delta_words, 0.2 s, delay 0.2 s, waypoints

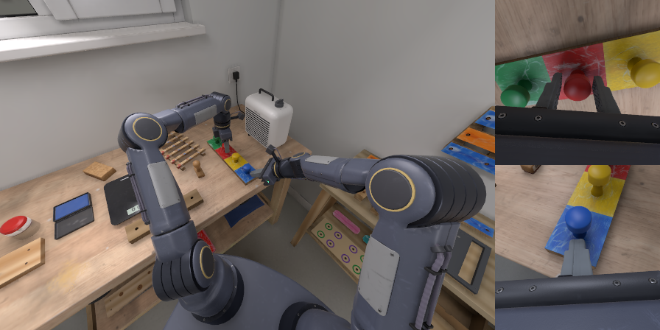R 27 542 440, -68 64 36, 47 -1 88, 0. L -105 529 594, 0 100 0, 35 0 -94, 42. Base. Camera 576, 0 74 67, 100 0 0

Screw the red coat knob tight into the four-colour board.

R down 4 tipaway 0 L right 0 ccw 11 close 40 B500500500
